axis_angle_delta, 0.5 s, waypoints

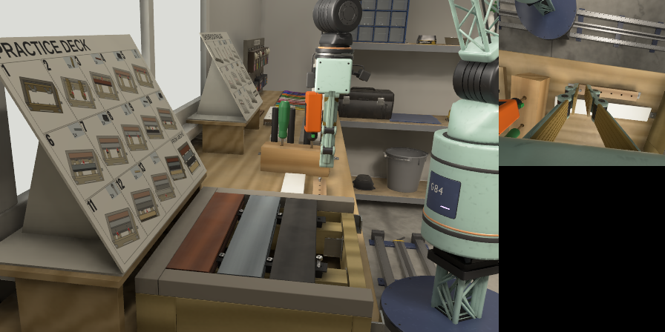R 589 68 85, 0 2 -100, 49 87 2, 17. Base. Camera 1185 1057 388, -35 -89 -28, -93 36 3

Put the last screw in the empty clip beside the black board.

position: 0.1 -0.3 -4.0; rotation: -0.93 0.36 0.02 1.0
base: 0.0 0.0 0.0
